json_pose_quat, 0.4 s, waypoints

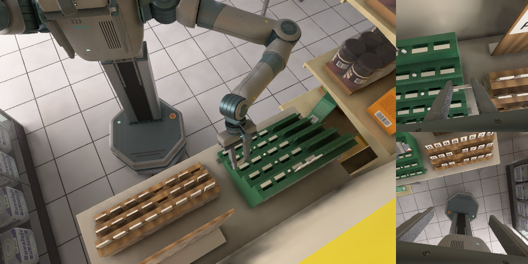R 359 53 643, 0 0 -100, 0 -100 0, 128. L 590 449 247, 41 15 -90, 35 -94 0, 43. Base. Camera 867 236 1150, -42 7 -90, 14 99 1
{"right": {"position": [0.359, 0.053, 0.643], "rotation": [0.000, 1.000, 0.000, -0.001], "gripper": 0.128}, "left": {"position": [0.590, 0.449, 0.247], "rotation": [0.037, -0.960, -0.174, -0.218], "gripper": 0.043}, "base": [0.000, 0.000, 0.000]}

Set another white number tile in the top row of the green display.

{"right": {"position": [0.359, 0.054, 0.643]}, "left": {"position": [0.650, 0.572, 0.318], "rotation": [0.038, -0.959, -0.175, -0.220], "gripper": 0.033}}
